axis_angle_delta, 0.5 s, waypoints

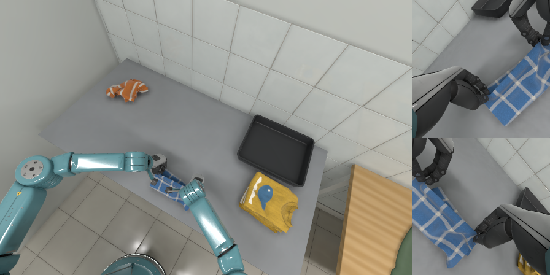R 619 -93 852, -25 0 -97, 97 9 -25, 0, tips 14 38 125, 22 50 126, 5 50 125. L 620 85 854, -25 0 -97, -96 9 25, 0, tips 16 -44 122, 25 -54 125, 4 -53 124. Base. Camera 449 -173 1692, 45 15 -88, 45 -89 7

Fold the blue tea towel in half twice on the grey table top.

right position: -3.1 0.0 -2.4; rotation: 0.05 -1.00 0.00 8.9; thumb: 0.4 3.0 -1.3; index: -0.3 -2.0 -1.0; middle: 0.0 -0.9 -0.5
left position: -3.1 0.0 -2.5; rotation: -0.01 -1.00 0.00 8.6; thumb: 0.2 -2.1 -1.0; index: -0.6 1.5 -0.7; middle: 0.1 0.8 -0.4
